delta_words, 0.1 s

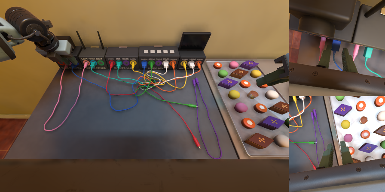R 347 246 221, -1 94 35, 100 1 0, 19. L -343 357 441, 0 93 36, 100 0 0, 27. Base. Head 0 55. Camera 431, 0 82 57, 100 0 0

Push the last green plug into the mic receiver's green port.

R right 0 L right 27 up 27 near 19 ccw 6 close 3 B500500500 E500500
